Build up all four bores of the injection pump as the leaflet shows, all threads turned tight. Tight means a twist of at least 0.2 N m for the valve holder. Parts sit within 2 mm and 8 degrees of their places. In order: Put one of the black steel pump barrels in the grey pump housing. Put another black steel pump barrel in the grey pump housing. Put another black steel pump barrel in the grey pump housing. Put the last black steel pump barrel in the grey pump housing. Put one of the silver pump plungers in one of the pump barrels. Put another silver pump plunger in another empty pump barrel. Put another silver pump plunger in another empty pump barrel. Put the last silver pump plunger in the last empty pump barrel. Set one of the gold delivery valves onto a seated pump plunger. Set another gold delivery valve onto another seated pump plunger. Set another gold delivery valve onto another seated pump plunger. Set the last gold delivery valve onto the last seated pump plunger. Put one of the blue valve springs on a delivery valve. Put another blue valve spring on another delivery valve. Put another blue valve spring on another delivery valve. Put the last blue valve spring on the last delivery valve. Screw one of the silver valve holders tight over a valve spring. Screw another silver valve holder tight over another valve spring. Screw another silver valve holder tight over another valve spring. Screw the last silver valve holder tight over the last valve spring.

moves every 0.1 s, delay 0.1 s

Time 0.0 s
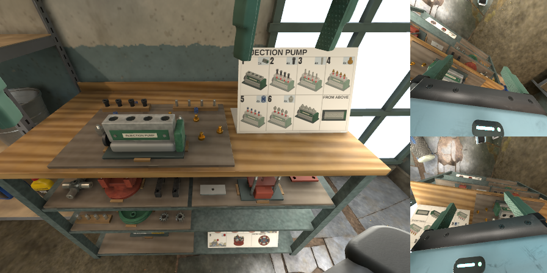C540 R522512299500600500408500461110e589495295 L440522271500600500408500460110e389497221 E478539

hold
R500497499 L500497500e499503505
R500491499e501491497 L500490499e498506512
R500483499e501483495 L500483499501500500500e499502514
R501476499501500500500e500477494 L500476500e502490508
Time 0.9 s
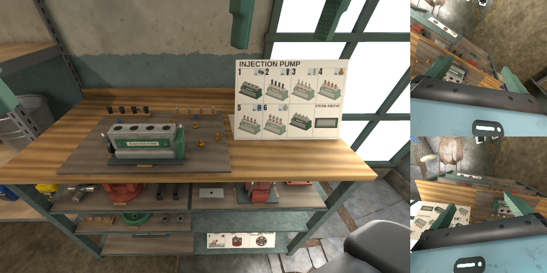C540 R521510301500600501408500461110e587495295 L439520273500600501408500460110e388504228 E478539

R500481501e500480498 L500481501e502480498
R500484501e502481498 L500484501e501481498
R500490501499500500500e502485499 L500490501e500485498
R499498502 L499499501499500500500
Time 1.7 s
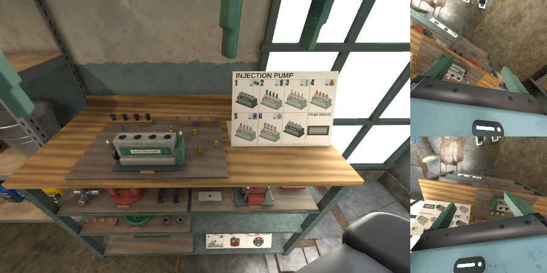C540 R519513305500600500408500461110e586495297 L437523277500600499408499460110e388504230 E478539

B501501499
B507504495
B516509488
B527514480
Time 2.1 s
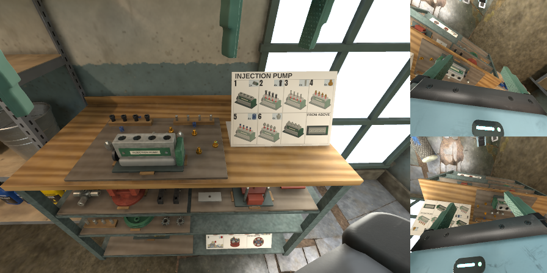C540 R519513305499600501408500461110e586495298 L437523277499600500408499460110e387505229 E478539

R497501503 B536518474
B544522469
B549525464
B554527460
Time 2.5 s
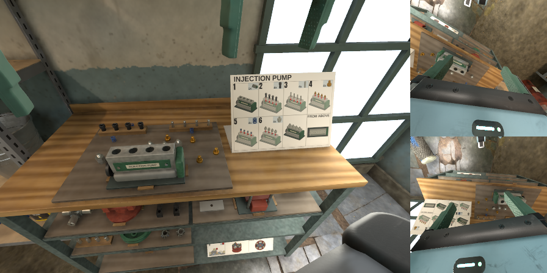C540 R519513305500600501408500461110e587495297 L437523277499600500408499460110e389504226 E478539

B558529458
B560530457
B559529456
B557528458
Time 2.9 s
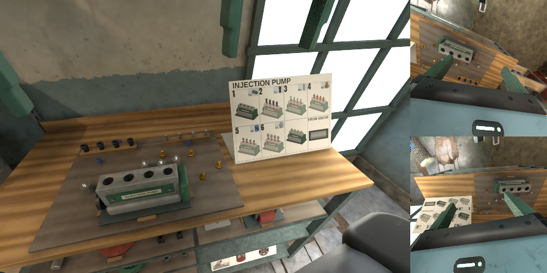C540 R519513305500600500408500461110e588495297 L437523277500600500408499460110e390504225 E478539

B553527461
B548524464
B542521469
B534517475
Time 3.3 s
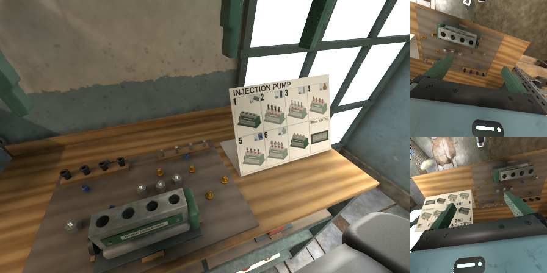C540 R519513305500600500408500461110e588495297 L437523277500600500408500460110e390504226 E478539

B525513481
B515508488
B506504495
hold
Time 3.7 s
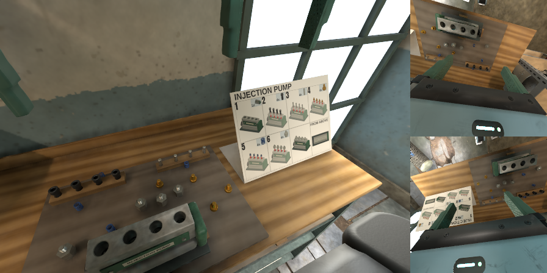C540 R519513305500600500408500461110e587495297 L437523277500600499408500460110e388504229 E478539

hold
hold
hold
hold
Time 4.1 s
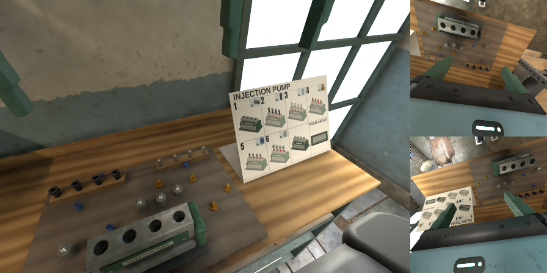C540 R519513305500600500408500461110e586495298 L437523277500600500408499460110e387504230 E478539

hold
hold
R496509511500500500460 L492507507500500500460e497499495
R491519523500500500460 L482516514500500500460e493503493
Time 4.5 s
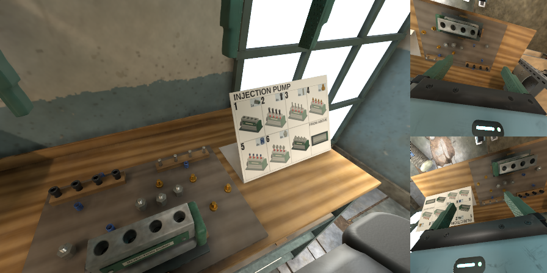C540 R519513305500600501408500461109e586495298 L437523277500600500408500460110e388504230 E478539

R486528532500500500460 L473524521500500500460e490512497
R484533537500500500460 L469528524500500500460e490513498
R485536538500500500460 L467531525500500500462e491511497
R486537537500500500467 L468531525e492513500
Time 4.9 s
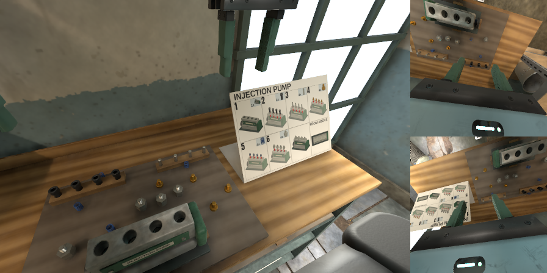C540 R513526320500600500408500461052e583500303 L425534286500600499408499460054e384508228 E478539

R485538536 L469533524e492517503
R485538536 L470534523e493518504
R486540535 L470536523e494519505
R487541533 L471536522e495520506
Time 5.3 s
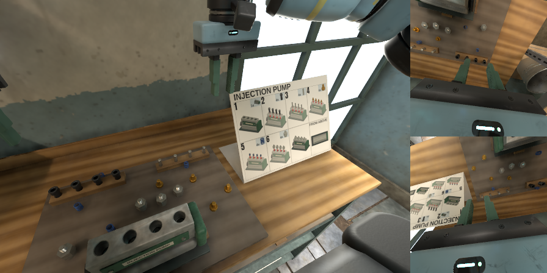C540 R507543335500600500408500461026e577508309 L411548296500600499408499460038e381514229 E478539

R487542532501499501500 L473537521e496519506
R488543530 L474538520e497519506
R489544528 L475540519e498520507
R489547526 L477542518500500500500e499521507
